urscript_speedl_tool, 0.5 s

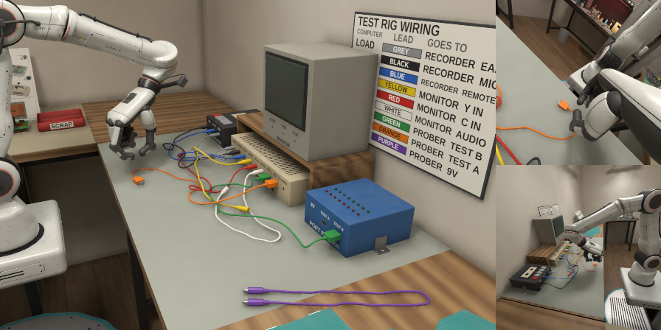R -312 459 1096, 5 100 -8, -73 -1 -69, 3, tips 25 48 155, 26 85 157, 9 61 105, -14 57 94, -30 55 84. Base. Camera 519, 0 40 92, 100 0 0

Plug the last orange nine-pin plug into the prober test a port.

speedl(in_tool([-0.035, 0.025, 0.054, -0.05, -0.03, 0.15]), a=5)
rq_move(249)
set_thumb([0.000, 0.000, 0.000])
set_index([0.000, 0.000, 0.000])
set_middle([0.000, 0.000, 0.000])
set_ring([0.000, 0.000, 0.000])
set_little([0.000, 0.000, 0.000])
set_base([0.000, 0.000, 0.000])
